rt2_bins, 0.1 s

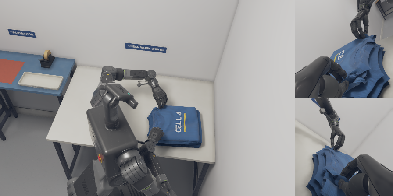R 300 104 899, 37 34 -86, 64 58 50, 0, tips 16 43 122, 20 59 126, 4 58 125, -13 54 122, -28 54 110. L 430 306 891, 3 -40 -91, -7 91 -41, 0, tips 16 -46 121, 21 -59 126, 4 -56 125, -12 -51 122, -27 -54 109. Base. Camera -226 -778 2444, 30 58 -76, 91 -42 4

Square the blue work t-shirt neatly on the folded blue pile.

0 128 128 129 129 128 129 255 128 128 128 128 128 128 128 128 128 128 128 128 128 128 128 128 129 129 125 128 128 255 128 128 128 128 128 128 128 128 128 128 128 128 128 128 128 128 128 128
